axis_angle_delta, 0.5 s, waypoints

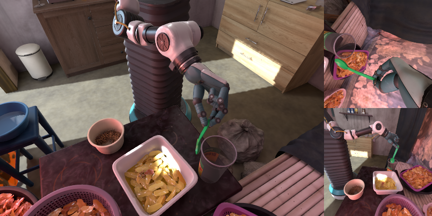R 611 -539 357, 46 -69 -56, 79 60 -10, 0, tips 16 38 124, 24 50 125, 7 49 124, -10 43 56, -22 42 51. Camera 696 -821 701, -43 52 -73, 78 63 -1

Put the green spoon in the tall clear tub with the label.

position: 4.8 5.3 -0.2; rotation: 0.86 -0.14 0.49 9.8; gripper: 0.1; thumb: -0.1 2.4 -1.1; index: -0.3 -1.2 -0.6; middle: -0.3 -1.2 -0.7; ring: 0.0 0.0 0.0; little: 0.0 0.0 0.0
